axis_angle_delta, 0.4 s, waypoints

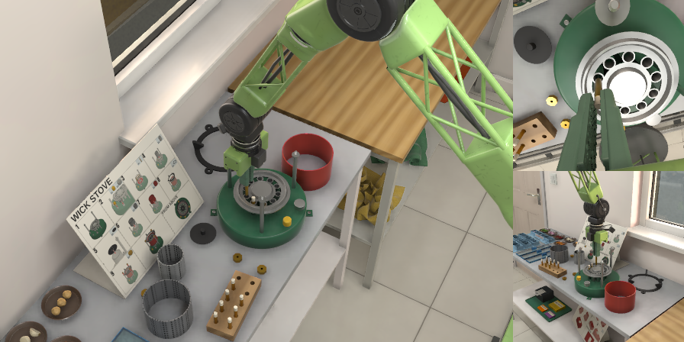R 831 -22 132, 0 0 -100, -8 -100 0, 7. Base. Camera 246 925 1445, 33 -57 -75, -86 -51 0

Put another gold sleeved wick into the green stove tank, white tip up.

position: 0.0 0.0 -3.4; gripper: 0.6
base: 0.0 0.0 0.0
